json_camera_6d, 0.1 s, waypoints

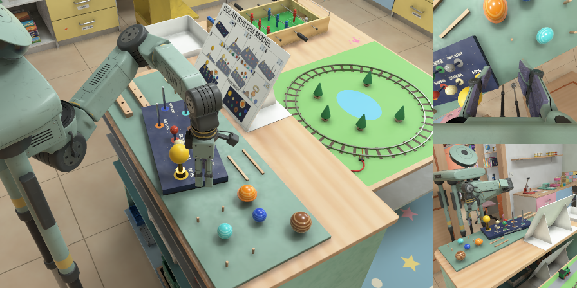R -31 76 1199, -1 72 69, -6 69 -72, 54. Base. Camera 1029, 0 -73 -69
{"arm": {"position": [-0.031, 0.076, 1.199], "rotation": [0.998, 0.048, -0.042, -0.064, 0.690, -0.721], "gripper": 0.054}, "base": [0.000, 0.000, 0.000]}

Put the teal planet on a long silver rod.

{"arm": {"position": [0.010, 0.163, 1.163], "rotation": [0.997, 0.048, -0.058, -0.075, 0.687, -0.723], "gripper": 0.054}, "base": [0.000, 0.000, 0.000]}
